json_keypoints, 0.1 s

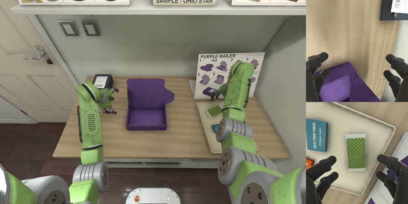R 598 -407 93, 0 0 -100, 91 41 0, 77, tips 18 -47 147, 18 47 147, -18 47 147, -18 -47 147. L 579 230 138, 49 -10 -87, 87 -5 50, 110, tips 18 63 147, 18 -63 146, -18 -63 146, -18 64 146. Base. Head 0 53. Camera 108 0 759, 60 0 -80, 0 -100 0
{"right": {"points": [598.0, -406.9, 213.0, 553.6, -427.1, 93.0, 642.3, -386.7, 93.0], "thumb": [18.0, -46.8, 146.9], "index": [18.4, 46.7, 146.7], "middle": [-18.4, 46.9, 146.7], "ring": [-18.4, -47.1, 146.8]}, "left": {"points": [519.9, 242.2, 241.7, 635.1, 226.7, 170.3, 522.6, 233.5, 105.6], "thumb": [18.0, 62.9, 146.7], "index": [18.4, -63.0, 146.5], "middle": [-18.4, -63.0, 146.4], "ring": [-18.4, 63.8, 146.5]}, "base": [0.0, 0.0, 0.000], "head": [0.001, 0.923]}

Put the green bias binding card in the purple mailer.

{"right": {"points": [598.3, -407.5, 204.9, 553.9, -427.7, 84.9, 642.6, -387.3, 84.9], "thumb": [18.0, -46.9, 146.9], "index": [18.4, 47.0, 146.7], "middle": [-18.4, 47.2, 146.7], "ring": [-18.4, -46.8, 146.8]}, "left": {"points": [519.9, 242.1, 241.7, 635.4, 226.6, 170.4, 522.4, 233.3, 105.4], "thumb": [18.0, 63.5, 145.9], "index": [18.4, -63.4, 146.4], "middle": [-18.4, -63.3, 146.3], "ring": [-18.4, 63.4, 146.1]}}
